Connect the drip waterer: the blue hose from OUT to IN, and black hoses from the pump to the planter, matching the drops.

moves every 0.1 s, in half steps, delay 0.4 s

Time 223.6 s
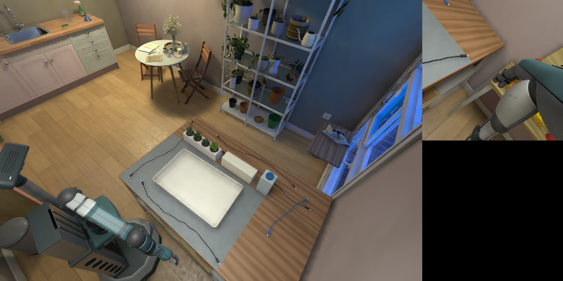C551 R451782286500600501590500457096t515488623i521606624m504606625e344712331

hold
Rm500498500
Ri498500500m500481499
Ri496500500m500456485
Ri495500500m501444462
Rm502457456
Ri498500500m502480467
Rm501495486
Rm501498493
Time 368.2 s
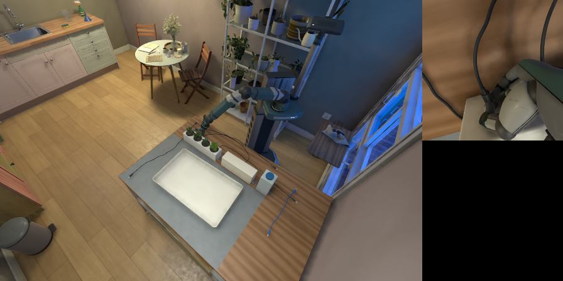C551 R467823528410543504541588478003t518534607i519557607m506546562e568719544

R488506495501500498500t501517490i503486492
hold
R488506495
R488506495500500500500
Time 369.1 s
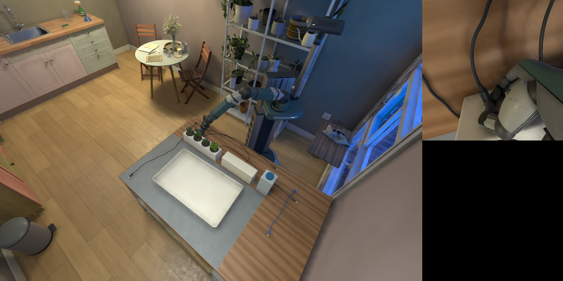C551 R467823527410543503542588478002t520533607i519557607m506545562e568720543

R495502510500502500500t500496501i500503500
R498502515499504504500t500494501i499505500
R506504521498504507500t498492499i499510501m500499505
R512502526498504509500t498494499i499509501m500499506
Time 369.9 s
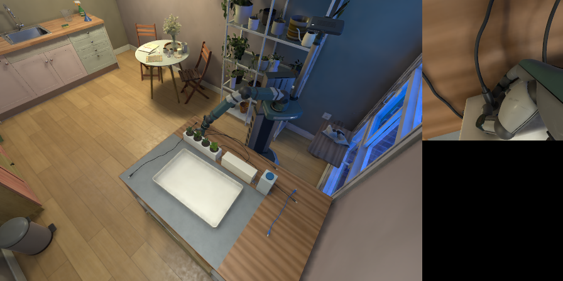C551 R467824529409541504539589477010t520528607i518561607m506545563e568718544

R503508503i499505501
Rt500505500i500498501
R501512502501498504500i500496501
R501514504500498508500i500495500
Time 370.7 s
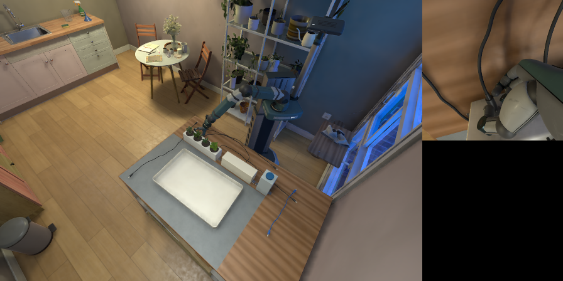C551 R469823532407537506534591475008t517530606i518563608m506543574e569715545

Rt500499500i500499500
Rt501503498i501498498m500500499
Rt501506496i501495496m500500497
Rt501509496i501493496
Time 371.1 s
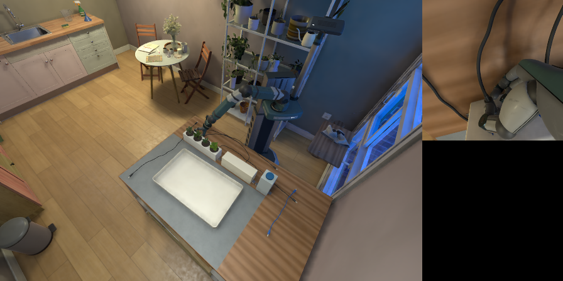C551 R469824532407535505533591475003t517532607i519556608m506543574e569716545

Rt501507496m500500497
Ri502492495m500500497
Rt501509495i502490494m500500497
Rt501514491i503486490m500500497
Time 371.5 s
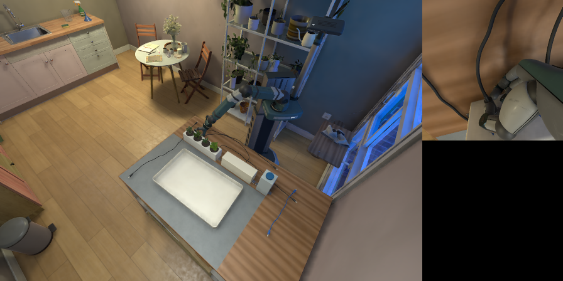C551 R469824532406535505533591475002t518533607i518557608m506543572e569716545

Rt502515491i504485490m500500497
R497506503t502517490i504483489m500500497
R499506502m500500497
hold
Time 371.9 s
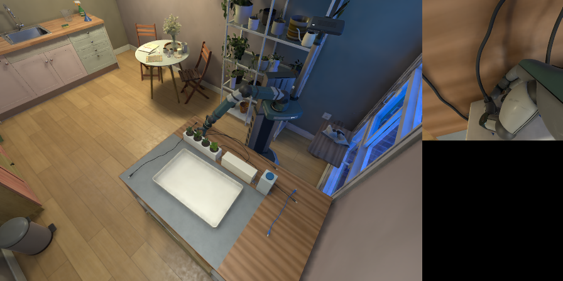C551 R469824532406535505532591474002t518533607i518557608m506543569e569716545

Rm500501498
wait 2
R494506502
R492504500
R489504497
R488504493
R485504492
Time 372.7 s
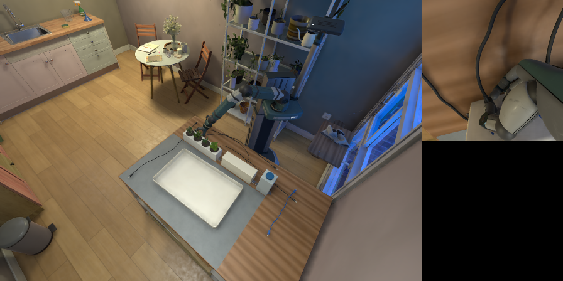C551 R469824532406534505532591474002t518533607i518556608m507544564e569716545

R485506492500500500500
R486504494
R486502496
R486502496
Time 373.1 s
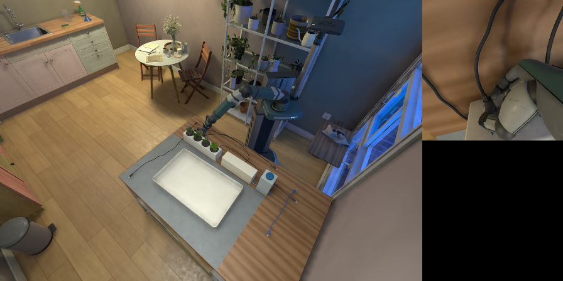C551 R469824531406535505532591474002t519533607i519556608m507544564e569716545

R486504496
hold
hold
hold
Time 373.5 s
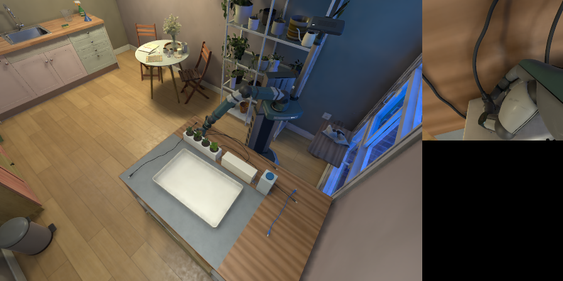C551 R468824530406535505533591474003t519533607i519556607m507544564e569717544

R493504504t500514492i503487493m500501499
R498506509t500505498i501495498m500500499
Rt500499500i500501500m500499500
Rt501496501i500503499m500499501
R498506509t501494501i500505499m500500501
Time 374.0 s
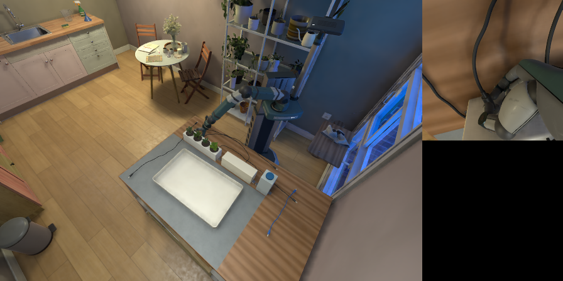C551 R468824530406535505533591474003t519533607i519556608m507544564e568717544

R502506512t500493500i499510499m500500505
R505508511502498501500t499497499i499511500m500500506
R508510512t498501499i498511501m500499507
Rt499503499i499510501m500500506
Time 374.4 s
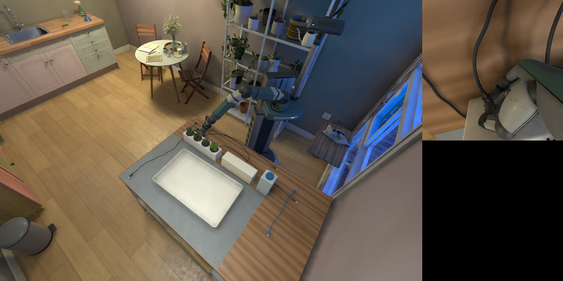C551 R468824530406535505532591474004t519531607i518557608m507544563e569717544

Rt499502499i499510501m500499503
Ri499509501m500500502
Ri499509502m500500502
Ri499509502
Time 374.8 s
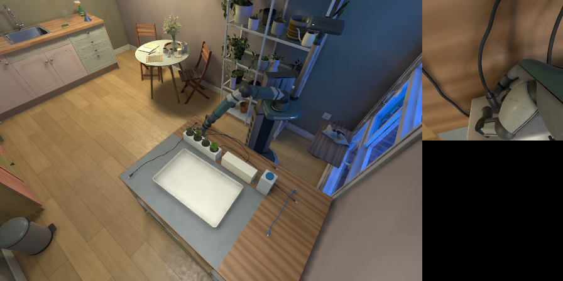C551 R468823532406534505532591474012t518526607i518562606m507544569e569716545

R509520508
R509524510i499509501
R509526510
hold
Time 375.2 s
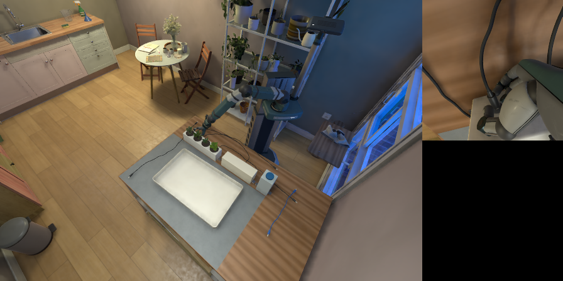C551 R467823532406534505532591474011t517528606i518565607m507543573e569716545

hold
R509524510t500505500i500497501
Ri500496500
Ri500495500
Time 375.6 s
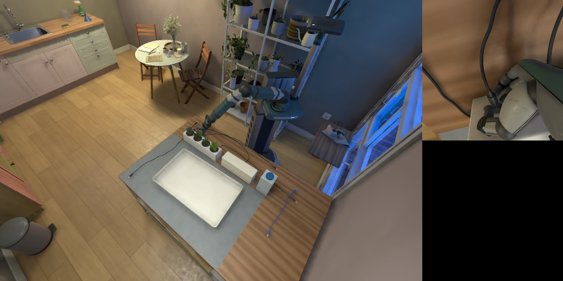C551 R468823532406535506532591474011t517528606i517565608m507543574e569716545

Rt500503500i500502500
Rt500500499i500498499
Rt501507496i502493496m500500497
R502516512501498504500t502513492i503487492
Rt502516491i503487491m500500497
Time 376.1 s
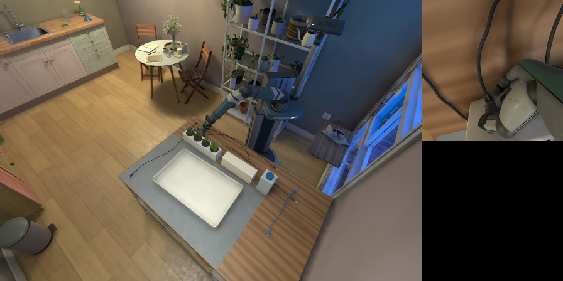C551 R469824532407535505533591475003t517532607i518557607m507543574e569716545

Rt502518489i503484490m500500497
Rt502518489m500500497
Rm500500497
Rm500500497
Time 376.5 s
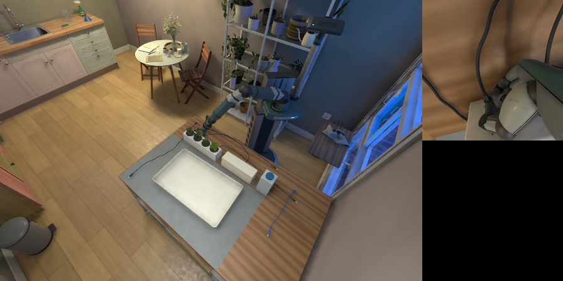C551 R469824531407535505533591474003t518532607i519556608m507543572e569716545

hold
R498510507t501510495i502491495m500500499
R501500502500500500500t500500499i500499500m500500502
R500496500t500498500i499502500m500500502
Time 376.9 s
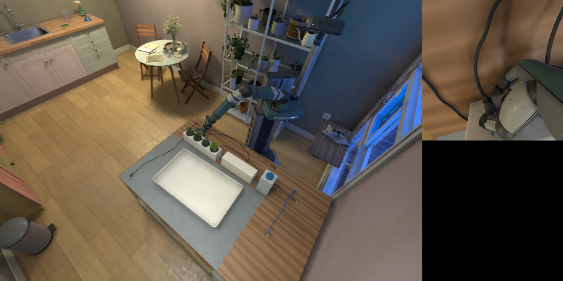C551 R469824532406535506532591474002t518532608i519555609m507543569e569716545

R500494500t500495501i499505499
R498492501t499493499i498512499m500500502
R497494503t500496499i499512499m500500503
R496498501498504494500t500500498i499507499m500500504
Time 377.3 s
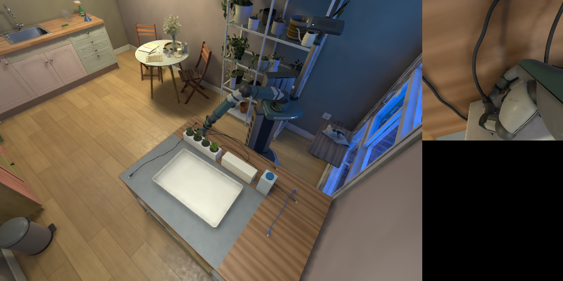C551 R469824532407536506533591474002t518532608i520555609m507543568e569716545

R498500501494514481500i499502500m500500504
R499502502493520471500
R497502503495524468500t500501500i500499500
R499504502495518476500
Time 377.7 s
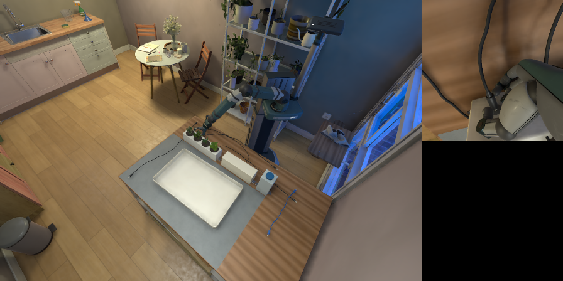C551 R469822532407535506533591474014t517526607i518566608m507543571e569715545

R499502502499510490500i500499500
R501500502
R501498502500500500500
R500500500
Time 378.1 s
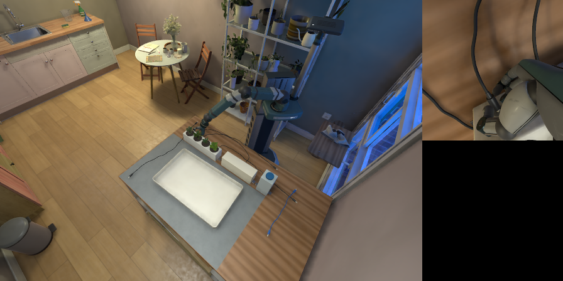C551 R468823533417553517545582464012t518528606i517567608m507543574e568718545

hold
R500502500
R501502502
hold
hold
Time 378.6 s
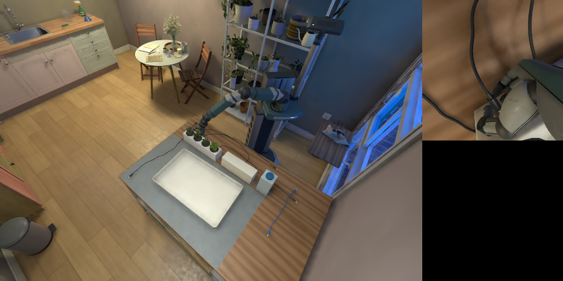C551 R469824533419555519547580463011t518528607i517566608m507543574e568720545

hold
Rt500504500i501495500
hold
Rt500504500i501495500
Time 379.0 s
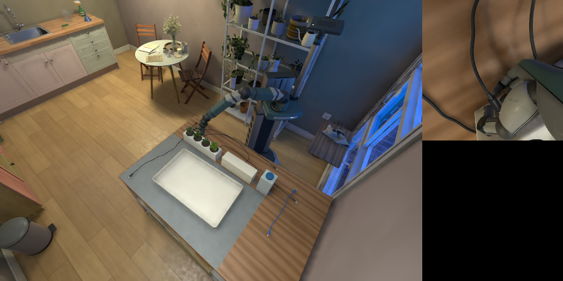C551 R469824533419555518546581463011t518528607i517566608m507543574e567720545

Ri500495500
Rt500502500i500495500
Rt500499500i500499500
Rt501502498i501497498m499500499
R500500500t501509495i502491494m500500497
